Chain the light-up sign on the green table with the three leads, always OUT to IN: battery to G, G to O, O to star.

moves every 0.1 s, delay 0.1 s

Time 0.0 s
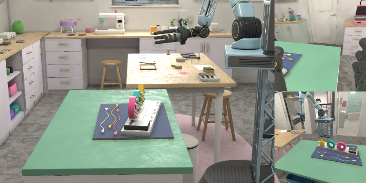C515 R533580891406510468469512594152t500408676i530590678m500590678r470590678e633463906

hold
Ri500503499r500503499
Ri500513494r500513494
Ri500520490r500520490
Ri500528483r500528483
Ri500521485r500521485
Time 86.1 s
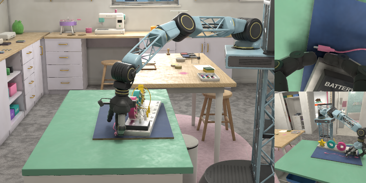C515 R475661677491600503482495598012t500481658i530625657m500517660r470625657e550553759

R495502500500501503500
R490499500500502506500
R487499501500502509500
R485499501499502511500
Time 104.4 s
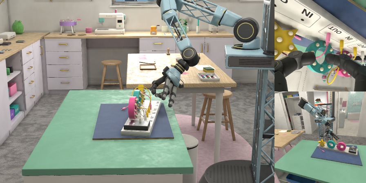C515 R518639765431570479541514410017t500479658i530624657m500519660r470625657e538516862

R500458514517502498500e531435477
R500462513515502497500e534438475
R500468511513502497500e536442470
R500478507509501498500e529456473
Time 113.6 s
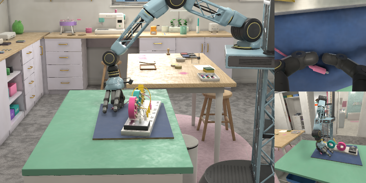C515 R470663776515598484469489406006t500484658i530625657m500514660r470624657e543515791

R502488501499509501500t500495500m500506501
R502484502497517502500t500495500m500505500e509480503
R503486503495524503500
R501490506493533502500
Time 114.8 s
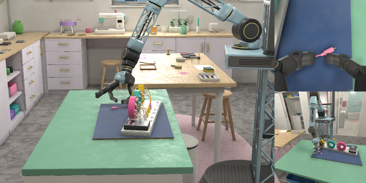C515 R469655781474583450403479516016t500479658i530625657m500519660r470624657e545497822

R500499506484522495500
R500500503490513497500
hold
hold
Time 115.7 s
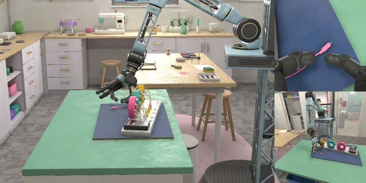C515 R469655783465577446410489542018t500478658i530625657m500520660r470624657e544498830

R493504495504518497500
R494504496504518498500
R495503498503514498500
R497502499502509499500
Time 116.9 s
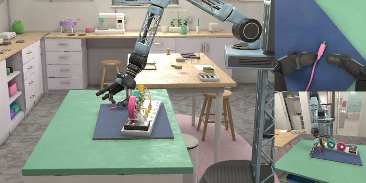C515 R464659781456580460424489564019t500478658i530625657m500520660r470624657e544500817

R495508498
R497507498
hold
hold
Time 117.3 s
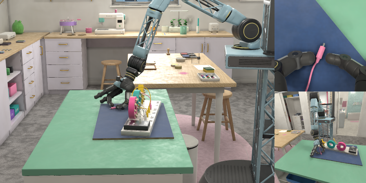C515 R463662780455579459423489563018t500478657i530625657m500520660r470624657e542502816

Rt500500501m500498500
Rt500503501m500495500
hold
Rt500504501m500495500
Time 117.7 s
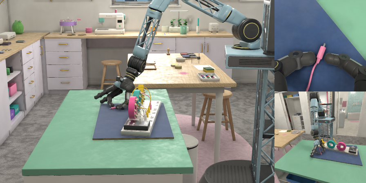C515 R463662780455579459423489563013t500480657i530625657m500517660r470624657e542502816

Rm500495500
Rt500503500m500495500
Rt500504500m500495500
Rt500504500m500499500
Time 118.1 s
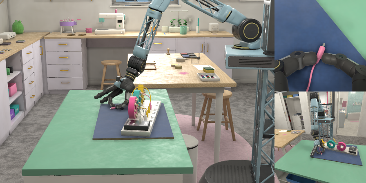C515 R463662780455579459423489563007t500482658i530625657m500512660r470624657e542502816

Rt500502498i500498502m500495497r500498502
Rt500503498i500497503m500493496r500496504
Rt500503498m500492496r500494505
Rt500504498i500497503m500492496r500496503
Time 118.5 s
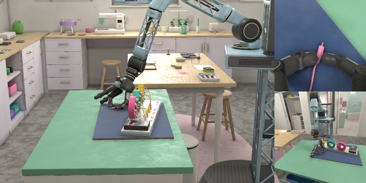C515 R463662780455579459423489563005t500483657i530622659m500511660r470621660e542502816

Rt500505498m500492496
Ri500498502m500491496r500495504
hold
Rt500506497i500499500m500490495r500494505e498501507
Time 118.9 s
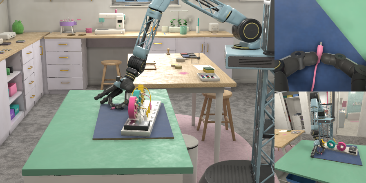C515 R463662780455579459423488563005t500483658i530619662m500511660r470619661e542502816

Re497502514
Rt500507496i500498502m500489493e496503518
Rt500508496i500495504m500488493r500496503e497503519
R500501500i500494505m500487492
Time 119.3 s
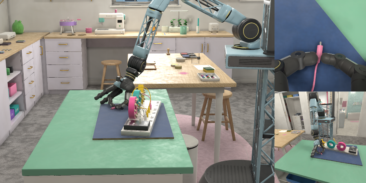C515 R463662780454579460423488563004t500483658i530617664m500511660r470618663e542502820

R500496500499499499500t500509495i500497502m500486492
R499490500
R499479501500497499500t500510495m500484491r500495503
R500472501501494500500t500510494i500497502m500484490r500495503
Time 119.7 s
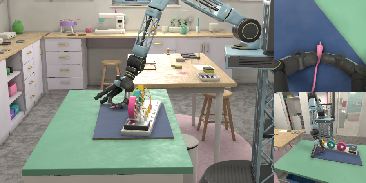C515 R462660780455580459423488562004t500483658i530613666m500511660r470615665e542502823

R501471502501493500500t500511494i500494504m500483489r500493504
R501474501501493500500i500493505m500482489r500492505
R501476501500493500500t500512493i500493504m500482488r500492505e507491538
R501476501500493500500t500510494i500494503m500483490r500492505e507492533
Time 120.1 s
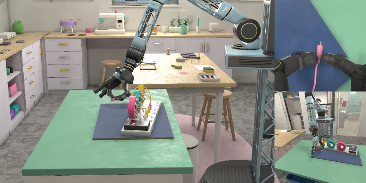C515 R463649780459580457417487555004t500483658i530608670m500511661r470607670e546495834

R503472502501490502500t500511493i500495503m500482488r500492504e512484515
R507467501503485503500t500511494i500493503m500483489r500493504e517475492
R513463500504480505500t500510494i500494503r500494503e522469482
R519463501506474508500t500512493m500480487e523470491
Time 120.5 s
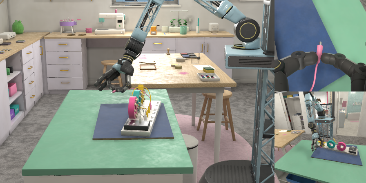C515 R465635780465580452409482537004t500483658i530598675m500511661r470597676e553485839

R525466502507469512500t500514491i500497501m500478484e523473503
R531473501508466516500t500515491m500477484r500500499e522477515
R536479499509464518500t500516490i500501500m500475483r500502499e520482522
R538484498509464520500i500504498r500505498e519485528
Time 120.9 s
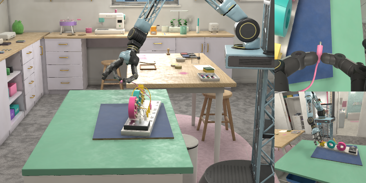C515 R477623781471579446408461491004t500484658i530596676m500511661r470595676e561476844

R537485499508464521500t500517490i500504498m500474482r500505498e518487529
R536489499509467521500t500517489i500503498m500473480e516491531
R532493499510470521500e514496534
R529497499510474521500e511502540
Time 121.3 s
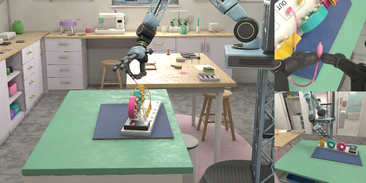C515 R491619780473578444438441448004t500484658i530600673m500511661r470600674e568472857

R525501500510479519500t500518488m500471478e507510545
R521504500510483517500
R519506500510485516500t500519487i500499501m500470477r500499500
R519507500511484517500e497531551
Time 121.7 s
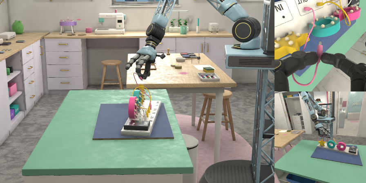C515 R500620780467579448470439427004t500484658i530601673m500511661r470600674e569479877

R522510500515483521500i500498501m500469476r500499501
R524513499518482524500
R526517498522481527500t500520486i500498501m500468474r500498501
R527520498526480529500e477518488
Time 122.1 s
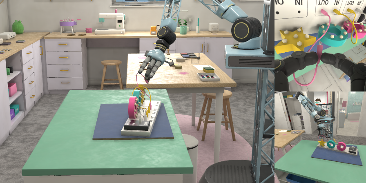C515 R509625781454578457508455411004t500484658i530599674m500511661r470599675e566490889

R527523496527481528500t500521485i500498501m500467473e470517472
R522525497525484525500i500497501m500466472r500498501e465520464
R515526498520488521500e463522460
R508526498513492517500e465527463
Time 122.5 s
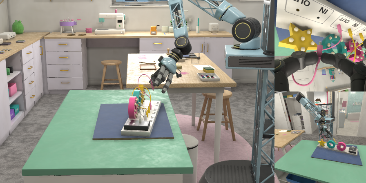C515 R517634780436570468539495408004t500484658i530595676m500511661r470596676e553499878

R502526497507496513500e468534474
R498525498502499510500e473540488
R495521498500500507500t500521486i500499501m500467474r500498500e480538497
R495517498499500505500t500519487i500498501m500470476r500498501
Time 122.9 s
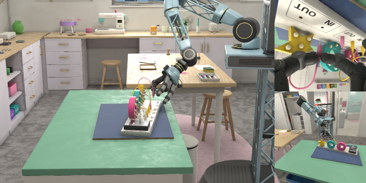C515 R517642779428562469543505410004t500484658i530595676m500511661r470596676e545509871

R496511499499500503500t500517489m500473479r500498501
R498506500t500514492i500496502m500477484r500496502
Rt500511494m500482488r500497501
Ri500499500r500499500
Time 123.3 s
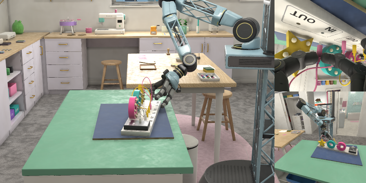C515 R516646778426559468543506410004t500484659i530592678m500511661r470591678e541518871

Ri500502499r500502499
hold
hold
R501504499
R501507499499501500500
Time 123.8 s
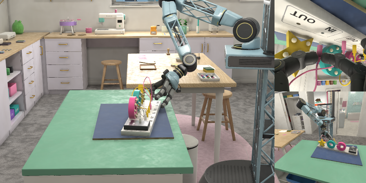C515 R516646778426559469543506410004t500484659i530593677m500511661r470593677e541518871

R501510499
R501509499
R501508499e496511500
R500507500e497509502
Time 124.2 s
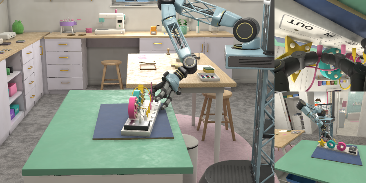C515 R516650778426559469542505410004t500484659i530593677m500511661r470593677e538523871

R500506501e498507502
R500504500e498504500
Re499502500
Rt500514491i500501499m500478486r500502499
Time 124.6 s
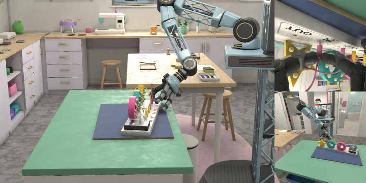C515 R516652778426559469542505410004t500484659i530593677m500510661r470593677e538525871

Rt500516490m500475483
Rt500518488m500472480
Rt500520486i500501500m500470477
R501502500t500523483m500466472
R501503500499500499500
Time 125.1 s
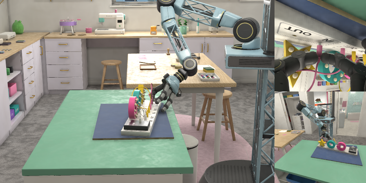C515 R516652778426559469542505410003t500484659i530594676m500510661r470595676e538525871

R501503500498500499500t500523484
R500504500498500499500
R501504500498500499500
hold
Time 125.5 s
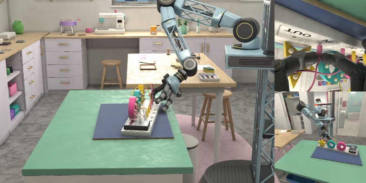C515 R516652778426559468542503409003t500484659i530595676m500511661r470595676e538526872

hold
R500503499500500499500
hold
hold
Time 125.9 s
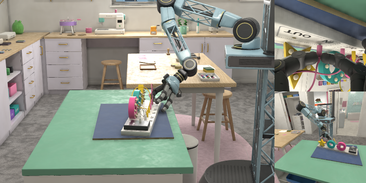C515 R516652778426559467542503409003t500484659i530595676m500511661r470595676e538526873

hold
R500501500
R500500500m500466473
Rt500517488i500508496m500474481r500508496
Rt500506495i500520489m500491493r500517491
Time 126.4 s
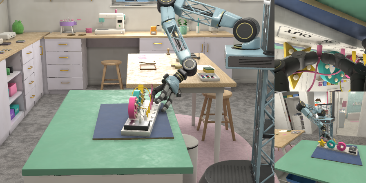C515 R516652778427559467542502409003t500484659i530595676m500510661r470595676e538526873

Rt500498498i500520488m500505498r500525485
Rt500497499i500516489m500507499r500517489
Rt500496499i500514489m500508499r500514489
Rt500498500m500504500
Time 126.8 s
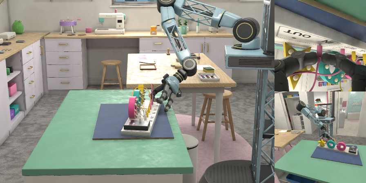C515 R516652778427560467542502409009t500482658i530617663m500515660r470618662e538526873

Rm500501500
R500499500
R499498500500500498500
R497497499500500497500
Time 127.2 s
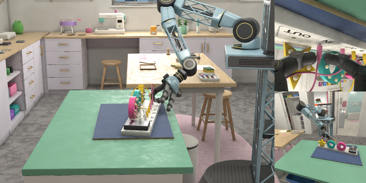C515 R516652778427560467542502409013t500481657i530625657m500517660r470625657e538526873

R495496499500500496500
R494497498500500495500t500502500m500499500e505487501
R495498498t500505500m500496500e504490501
R497499499500500498500e502495501
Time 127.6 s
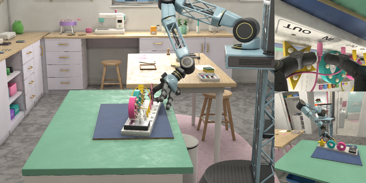C515 R515651777430563467542500409013t500481658i530625657m500517660r470625657e540521873

Rt500504500m500496500e501498500
Rt500504500m500496500
Rm500496500
Rt500503498i500499501m500494497r500499501
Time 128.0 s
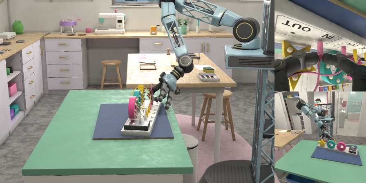C515 R514651777431564467542499409004t500486658i530625657m500513660r470625657e540519873

Rt500511493i500494505m500481488r500496504
Rt500519487i500493506m500471478r500493506
Rt500521486i500492506m500468476r500492507
Ri500492506r500492506
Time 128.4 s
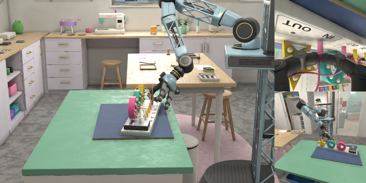C515 R514651777431564467542499409001t500487657i530620661m500511659r470621660e540519873

R502500502i500492506r500492506
R503501502i500492505r500492506
R503503502t500520486i500492505r500492505
R502505501i500492505m500469476
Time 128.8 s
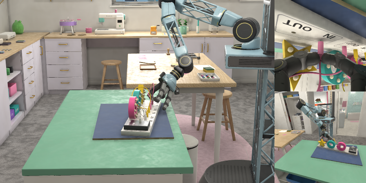C515 R514651777430564467542499409000t500488657i530611668m500510659r470612668e541520873

R502507501i500492505r500497502
R502509501i500492505r500495503
R502510501
R502509500i500496502r500498501e497509501
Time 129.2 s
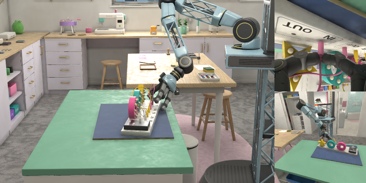C515 R513652777430564467542499409000t500488657i530600674m500511659r470604673e540521873

Rr500499500e498507502
hold
Ri500499500m500469477r500497501
Ri500499500r500496502
